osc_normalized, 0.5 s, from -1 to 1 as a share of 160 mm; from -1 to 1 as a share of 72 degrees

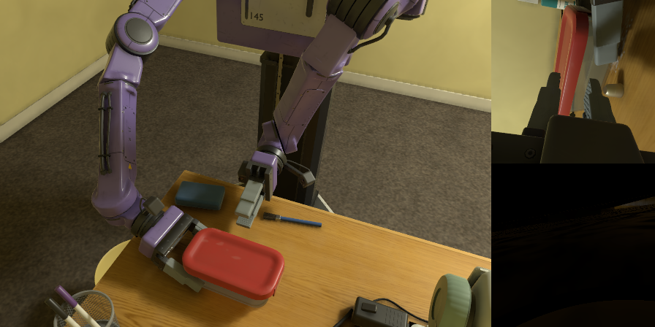R 626 43 21, 10 93 -34, -99 11 0, 78. L 532 74 70, 98 0 -21, -21 0 -98, 28. Camera 1021 254 652, -71 -26 -65, -37 93 2

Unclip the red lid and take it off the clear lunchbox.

[0.000, 0.000, 0.000, 0.000, 0.000, 0.000, -0.46, 0.150, 0.035, -0.046, 0.000, 0.000, -0.014, 0.40]
